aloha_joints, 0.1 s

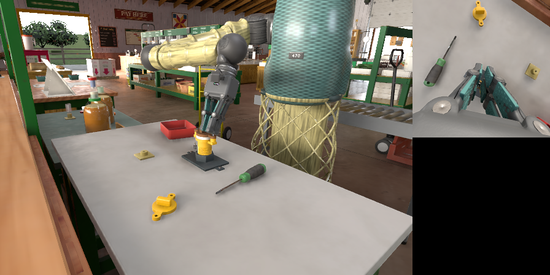R joints 70 41 103 115 -128 -91 80, 745 -115 124, 41 -7 -91, -18 -98 0, 9. Torso joints 702. Camera 1374 209 331, -84 -45 -32, -48 88 2
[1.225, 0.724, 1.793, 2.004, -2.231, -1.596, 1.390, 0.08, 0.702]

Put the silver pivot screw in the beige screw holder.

[1.236, 0.749, 1.786, 2.014, -2.204, -1.524, 1.248, 0.06, 0.702]
